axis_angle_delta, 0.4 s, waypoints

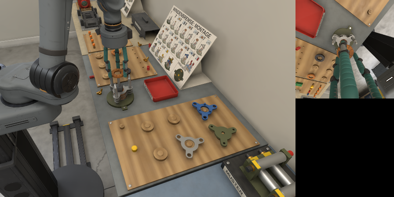R 402 87 1007, 0 1 -100, -31 -95 -1, 58. Base. Camera 247 -659 1549, 27 68 -68, 93 -36 1

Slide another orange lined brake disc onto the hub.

position: 0.0 -0.2 -5.0; rotation: -0.51 -0.06 0.86 0.6; gripper: 5.0
base: 0.0 0.0 0.0
